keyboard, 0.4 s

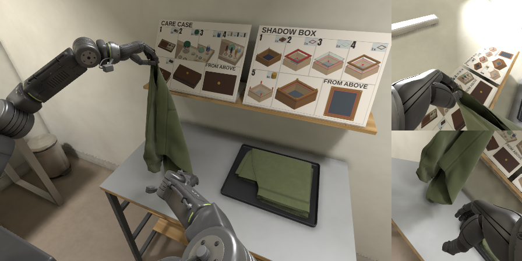R -59 630 483, 3 100 8, 24 -9 97, 57, tips 13 5 105, 17 74 105, 4 74 106, -10 75 102, -23 76 91. L -154 266 731, 56 76 33, -66 65 -38, 0, tips 18 -45 100, 18 -54 106, 3 -46 104, -11 -44 102, -23 -46 92. Base. Camera 782, -2 60 80, 100 3 0

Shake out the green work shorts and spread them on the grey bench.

L> d10 r4 s6 i1 q12 l2
